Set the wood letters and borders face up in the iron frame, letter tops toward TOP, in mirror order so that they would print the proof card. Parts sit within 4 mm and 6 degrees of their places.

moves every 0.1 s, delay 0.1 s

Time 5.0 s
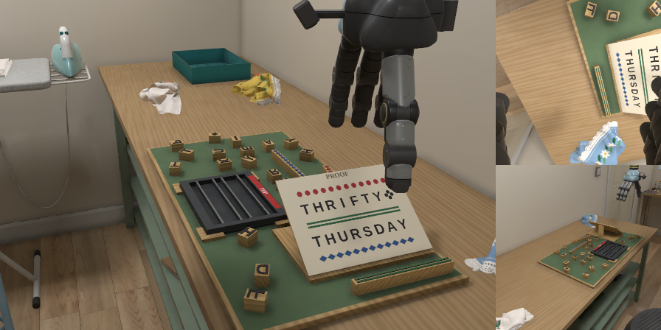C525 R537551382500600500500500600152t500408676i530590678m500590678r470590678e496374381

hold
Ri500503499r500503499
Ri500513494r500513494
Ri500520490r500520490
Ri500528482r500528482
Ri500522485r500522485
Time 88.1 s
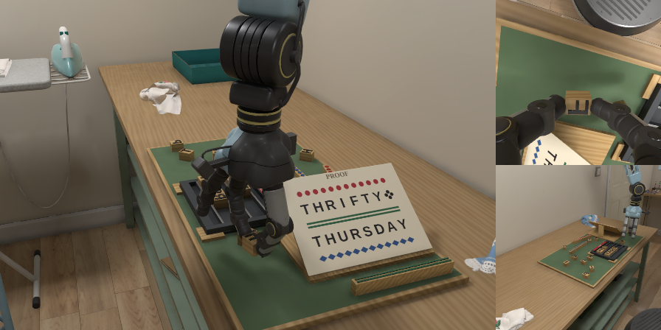C525 R503601411498600503451497587026t500474676i530604672m500523678r470604671e519421439

R499497543501547500500
R499499544500546500500
R498500544500546500500
R498501544500546500500
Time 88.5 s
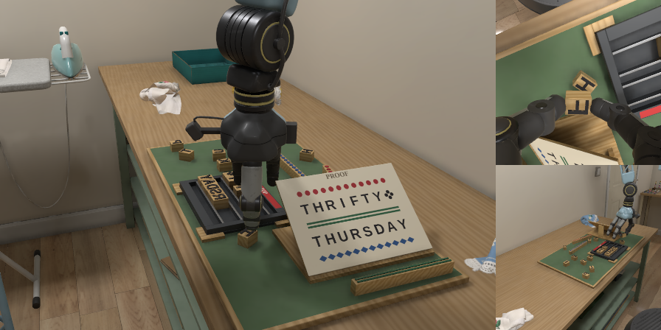C525 R503600428501600504515496599026t500474676i530602672m500523678r470603672e518417440

R498501543501546500500
R499503543501545500500
R499504541500543500500
R499504535500536500500
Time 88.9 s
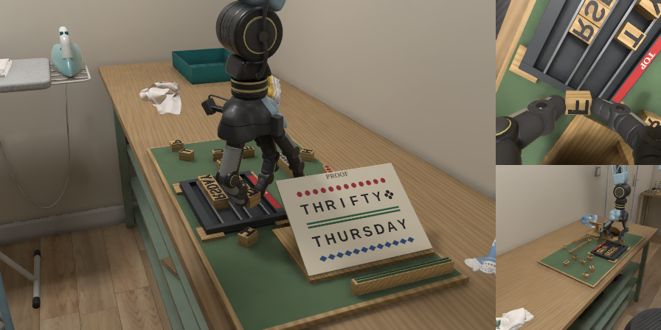C525 R502600446503600503571496570026t500474676i530602672m500523678r470603672e515417448

R499504525500526499500
R499503513501515499500
R499501505
R500500501
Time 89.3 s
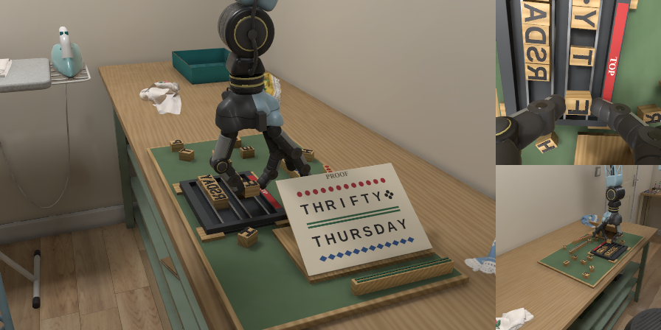C525 R502602457504600502593495537026t500474676i530602672m500523678r470603672e513418456

R500500500500499500500
hold
hold
R501503499
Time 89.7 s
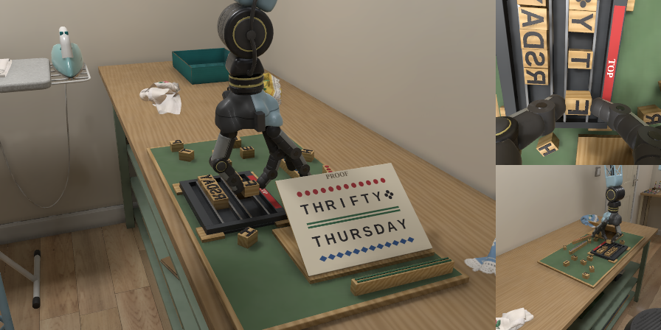C525 R502602458504600502593495536026t500474676i530602672m500523678r470603672e513418456

R501506499501501500500
R500511499
R500512499
R500511500
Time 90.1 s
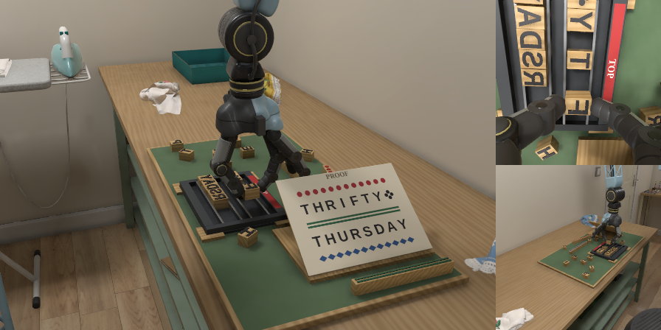C525 R502604457504600503594495535026t500474676i530602672m500523678r470603672e514421454

R500507501
R500505500
R499504499
R499505500
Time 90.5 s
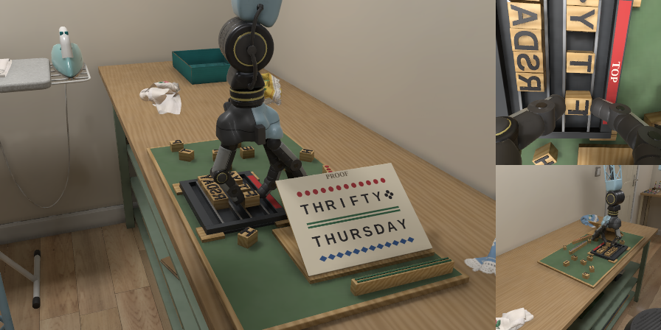C525 R502608457504600503594495535026t500474676i530602672m500523678r470603672e515424454

R500504501
R500503501
hold
hold
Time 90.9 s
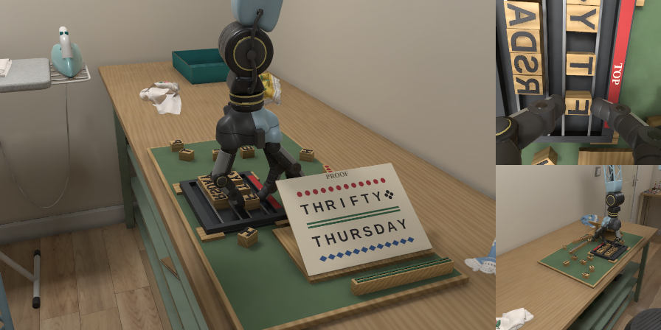C525 R502609458504600503594495535026t500474676i530602672m500523678r470603672e515426454

hold
Rt500502499m500496499
Rt500501500m500499500
Rt500499500m500501500
Rt500499500
Rt500499500m500501500
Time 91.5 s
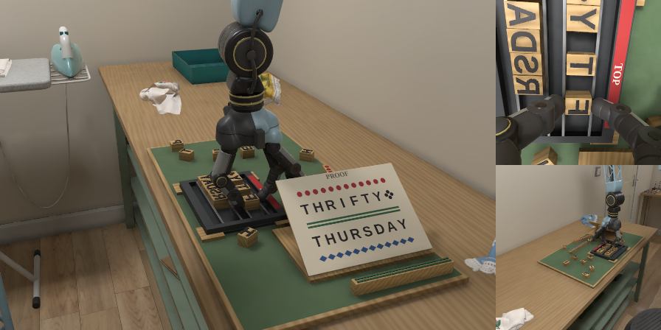C525 R502610457504600503594495535028t500473676i530602672m500525679r470603672e515426455

Rt500498500m500501500
Rt500496500m500503500
hold
Rt500496500
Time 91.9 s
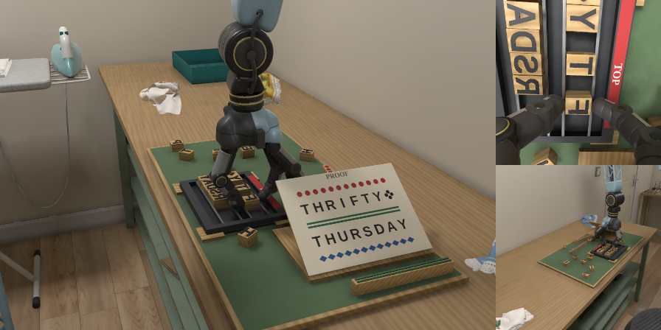C525 R502609458504600503594495535031t500472676i530602672m500526679r470603672e515426455

Rt500496500
hold
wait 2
R499487500t500494501i500501499m500502500r500501499
R499477502500499500500t500490501i500511493m500505500r500511493
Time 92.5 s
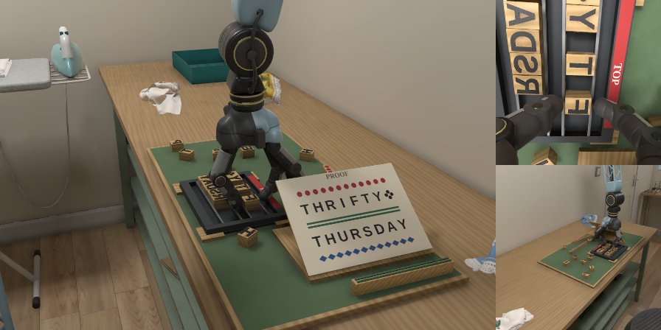C525 R502609458504600503594495535034t500470675i530602672m500528679r470603672e515426455

R499477512500494500500t500493500i500513492r500516490
R497488525499487500500t500498500i500513492r500517489
R496494543499479500500i500509494r500511492
R495495555499473500500t500502500i500508494r500506495
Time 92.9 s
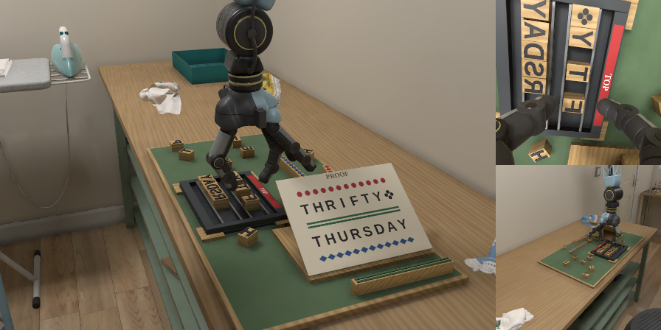C525 R501602464504600503589495546046t500463676i530615664m500532679r470620661e511418459

R493496560500470500500i500508494
R493497560500469500500r500502498
R494499560500469500500
R494499561500470500500r500501499
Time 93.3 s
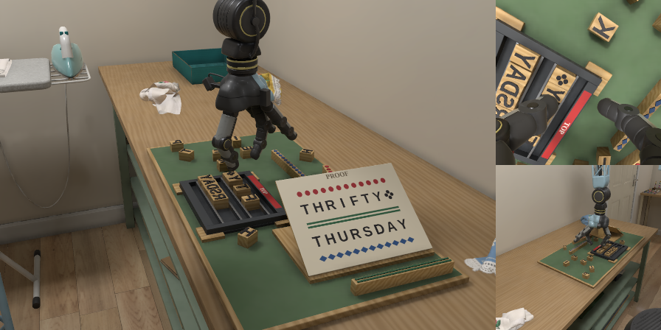C525 R499600488502600504562496578045t500464676i530625657m500533679r470623658e499416479

R493501561500470500500r500503497
R493502560500470500500
R493504560500470500500r500503497
R494505560501470500500r500503497
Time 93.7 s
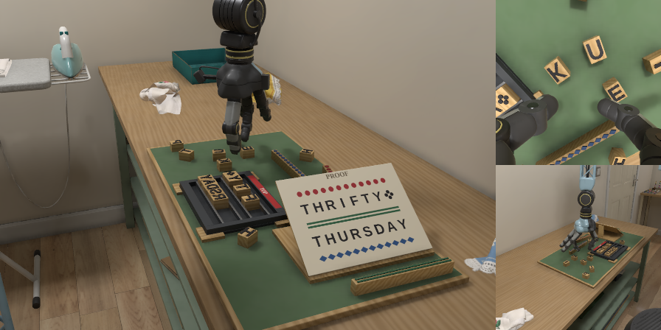C525 R496601512501600504524496597045t500465676i530625657m500533679r470623659e487417494

R494507558501471500500
R495507554501473500500
R495507541500480499500
R497504526501487499500
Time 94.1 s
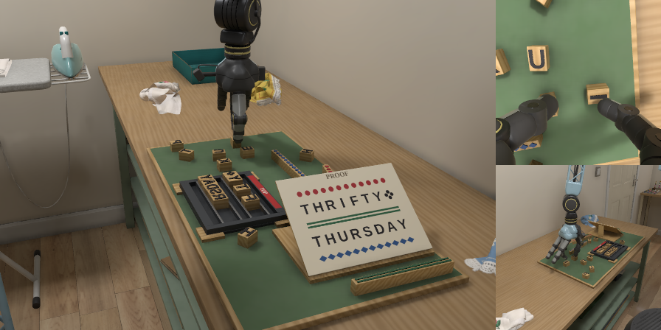C525 R494604535499600504485496599045t500465676i530625657m500533679r470622659e481423502

R498502512501494500500
hold
R501500500
hold
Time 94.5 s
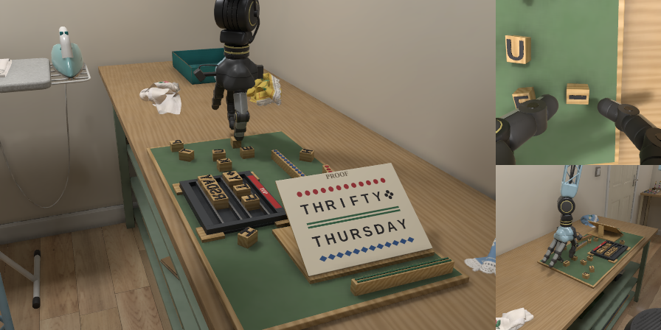C525 R494605540499600504477496597045t500465676i530625657m500533679r470622659e480426504

hold
R500507500t500504500m500495500r500503498
R501513500t500505500m500494500
R500517500500499500500t500505500m500494500
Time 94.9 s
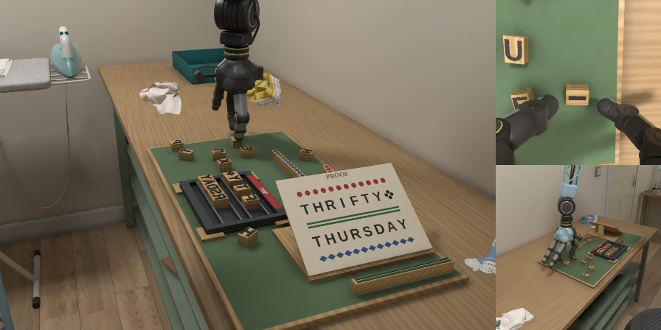C525 R494606540499600504477496597042t500466676i530625657m500531679r470623658e480427504

R500514500t500505500m500494500
R500508500t500505500m500494500
Rt500505500m500494500
Rt500505500m500494499
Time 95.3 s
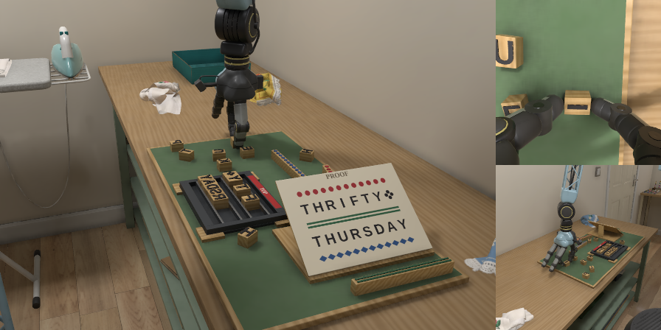C525 R494611540499600504476496597029t500472676i530625657m500524679r470625657e480432505

Rt500501500m500497499
Rt500502499i500498502m500496498r500496503
Ri500497503r500494505
Ri500496503
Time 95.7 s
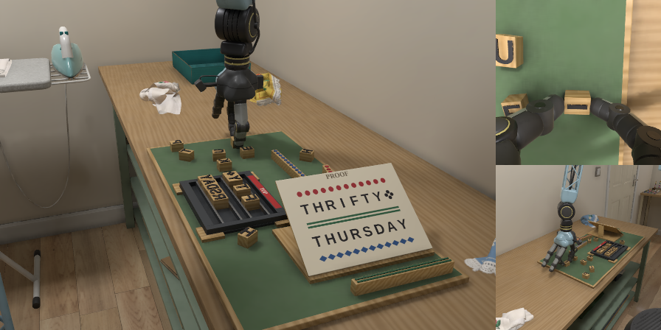C525 R494611540499600504476495597027t500472676i530624658m500523678r470623658e480432505

R500493499t500504499i500496504m500494498r500495504
R500480499i500495504m500493498r500493505
R501475493500504500500t500505499i500492506r500492506
R503480481500510500500i500492506r500493505
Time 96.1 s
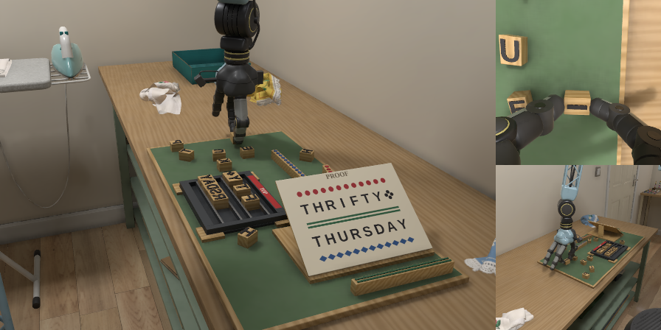C525 R494606540499600505477495597026t500473676i530618662m500522678r470615664e480429504

R504489462500517500500i500492505r500493505
R507492447500524500500i500493504r500492505
R508492438500529500500i500494504r500493504
R509493434500530500500i500494504r500495503
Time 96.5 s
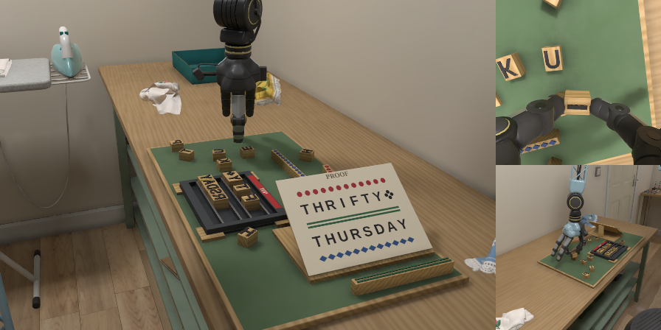C525 R496601524501600505503495600026t500473676i530608669m500522678r470607670e482420500

R508494435500530500500
R508496434499530501500
R508498435499531501500
R509499435499531500500
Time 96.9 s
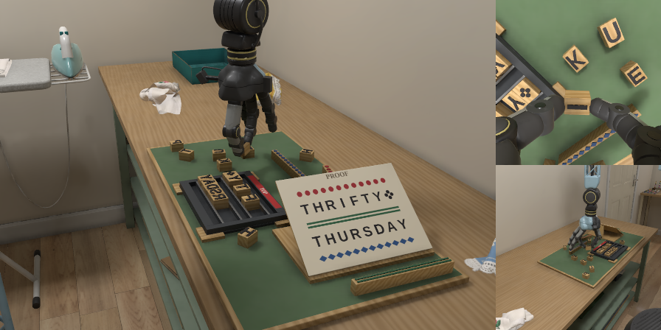C525 R499599498502600504544495590026t500473676i530604672m500522678r470604672e491415489

R508500435500530500500
R508501435500530500500e536501448
R508502435500529501500
R508504437499528501500
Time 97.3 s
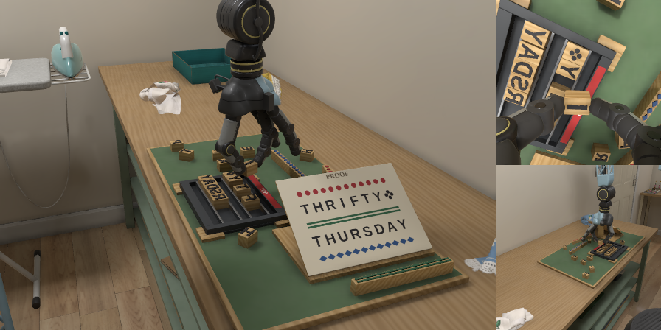C525 R502599475504600504574495567026t500473676i530604672m500522678r470603672e504415471

R506504448499524500500
R504504464500517500500
R502503481500509500500
R501502492500504500500
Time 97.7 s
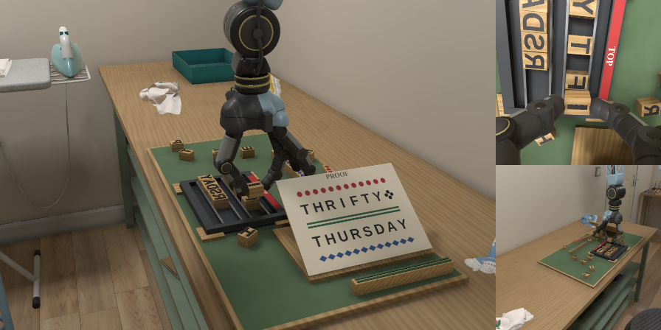C525 R504601453504600502593496537026t500473676i530604672m500522678r470603672e514417452

hold
hold
hold
R500504500500500501500
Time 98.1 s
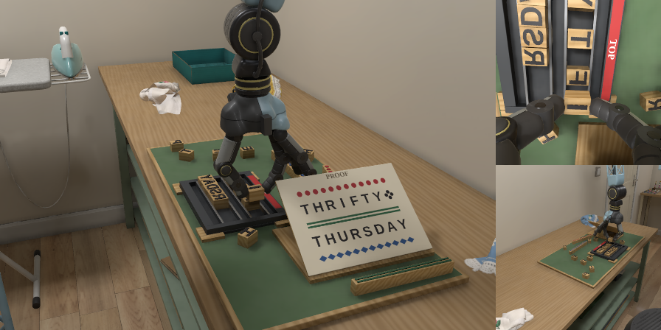C525 R504601452504600502593496535026t500473676i530604672m500522678r470603672e515418449

R500508501500500502500
R500512501
R501513500
R499511500
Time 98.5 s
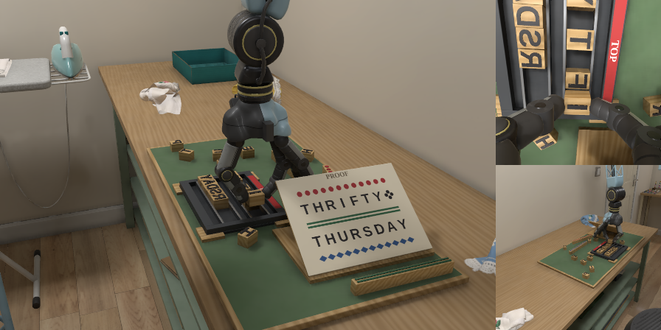C525 R504604452502600502593497535026t500473676i530604672m500522678r470603672e516420449

R500507500
R500505500
R499504500
R498504503
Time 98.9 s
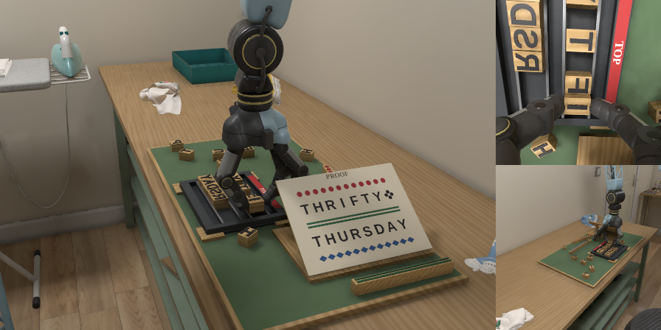C525 R504608452502600502593497535026t500473676i530604672m500522678r470603672e517424449

R497504507
R495503512
R494501515
R496500511
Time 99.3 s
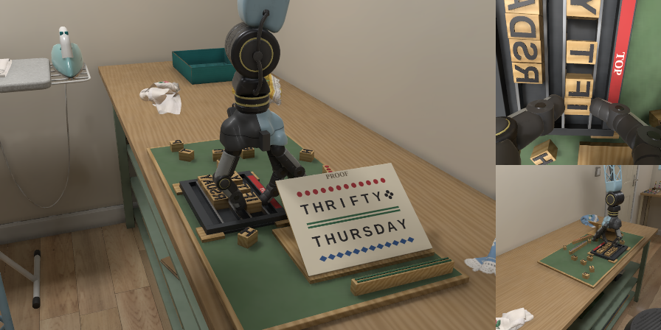C525 R503609456502600502593497535026t500473676i530604672m500522678r470603672e516426452

hold
hold
hold
hold
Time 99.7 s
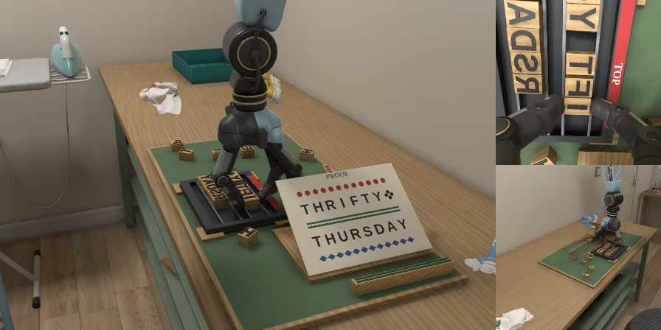C525 R502610457502600502593497535026t500473676i530604672m500522678r470603672e515426455

Rt500503499m500495499r500499500
Rt500501500m500498500r500499500
Rt500499500m500501500r500501500
Rr500501500
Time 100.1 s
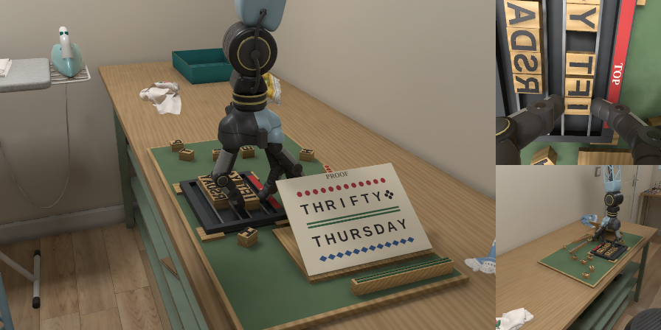C525 R502610457502600502593497535027t500473676i530604672m500523679r470602672e515426455

Rt500499500
Rt500499500m500501500
Rt500497500m500503500
hold
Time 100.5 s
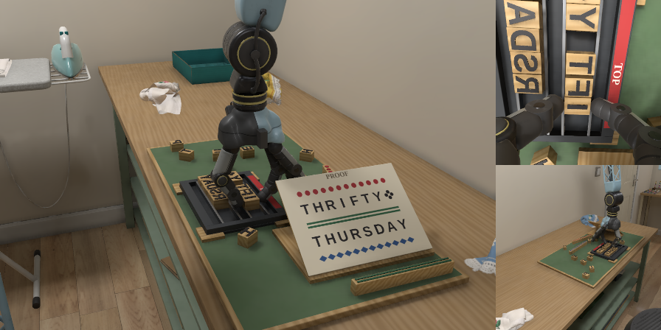C525 R502610457502600502593497535029t500471676i530604672m500524678r470604672e515426455

Rm500502500
hold
Rt500498500
hold
Rt500498500
Rt500498500
hold
Rt500498500
R499493500t500494500i500505497m500504499r500505497
R500481500t500491500i500513492m500507499r500512492
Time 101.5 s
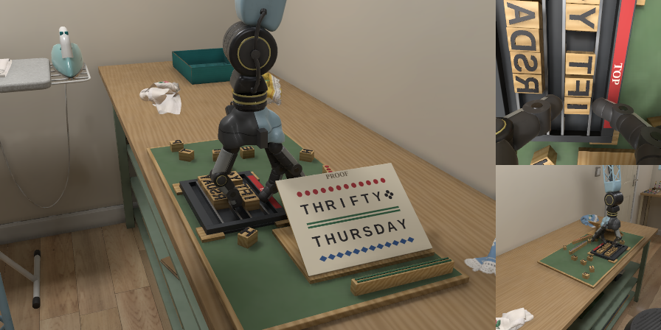C525 R502609457502600502593497535034t500470676i530604672m500526679r470604672e515426455

R506476500500499500500t500493500i500515490m500506500r500516489
R517481500500497500500t500498500i500512491r500514489
R532491501500495500500t500502500i500506495r500510492
R548496502500492499500i500505496r500506495
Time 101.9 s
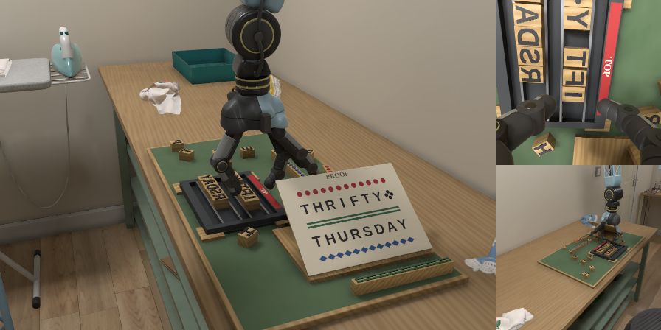C525 R504603457502600502593497536046t500462676i530616664m500532678r470616664e513418454

R555501503500491499500r500504497
R555505503500490499500i500505496
R546508502500492499500i500504496
R532509501500495499500
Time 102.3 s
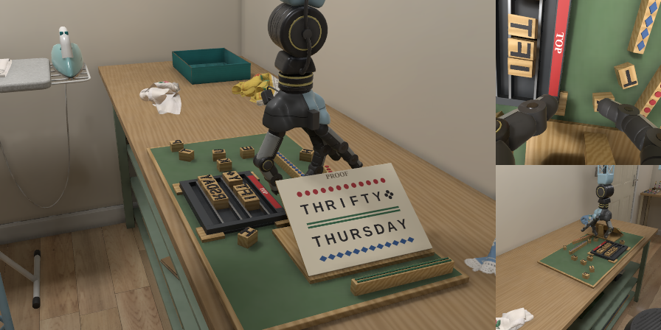C525 R525602458503600502588496548045t500465676i530622660m500533678r470625657e514418452

R518506500500497499500i500503497
Ri500505496
Ri500503497
Ri500503497
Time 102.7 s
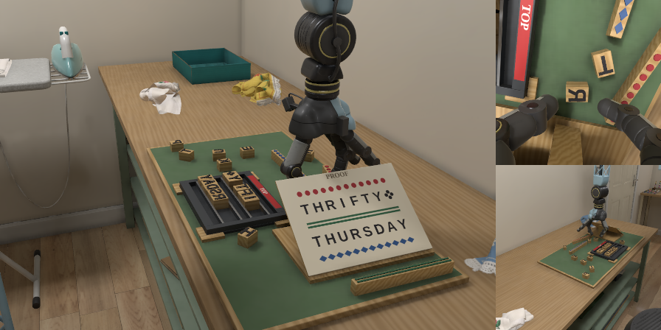C525 R534604458503600502585496553045t500465676i530622659m500533678r470625657e516421450

Ri500501499
R500501500t500501500m500498500
R499507501500499500500t500505500m500495500
R498513502500498500500m500495500
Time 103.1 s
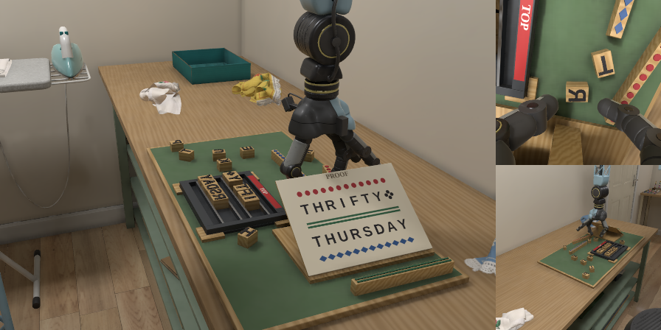C525 R534605458504600502585496553044t500465676i530625657m500533678r470625657e516421450

R499516502500498500500t500505500m500495500
R500514500t500505500m500495500
R499509499t500504500m500495500
Rt500504500m500495500
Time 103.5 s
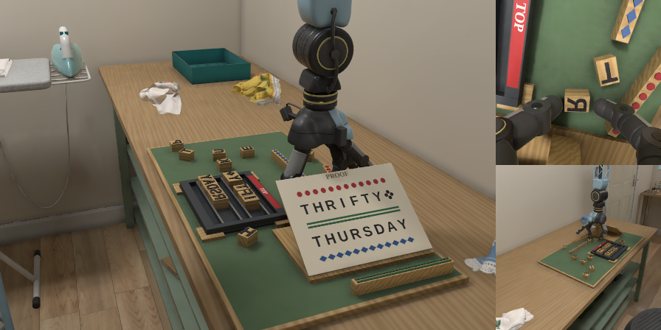C525 R534610459503600502584496554033t500470676i530625657m500527678r470625657e517427451

Rt500504500m500495500
Rt500499500m500499500
Rt500501500i500497503m500497499r500497502
Ri500495504r500495504
Rt500503499i500495504m500496498r500494505
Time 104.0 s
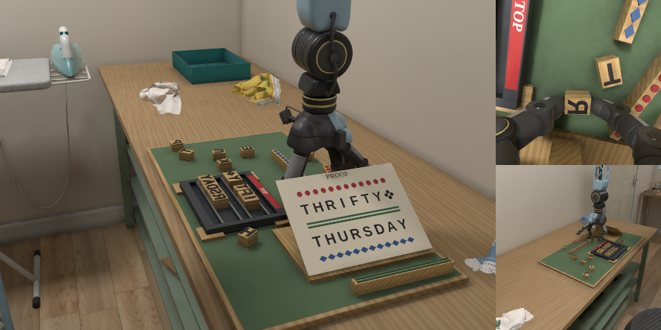C525 R534611459504600502584496554028t500472676i530625657m500524679r470624657e517427451

R500493500t500505499i500495504m500493498r500494505
R500480500i500492506r500493506
R495474498500501500500i500492506r500492506
R484479496500503500500t500505499i500492506m500493498r500492506
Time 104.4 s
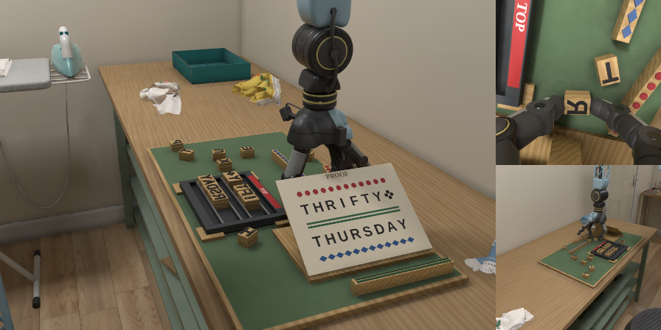C525 R534608459504600502584496554026t500473676i530618662m500522678r470617664e516424451

R471487492500506500500i500492505
R458490489500509500500i500493505r500495503
R450493487500511500500
R448498487500511501500i500495503
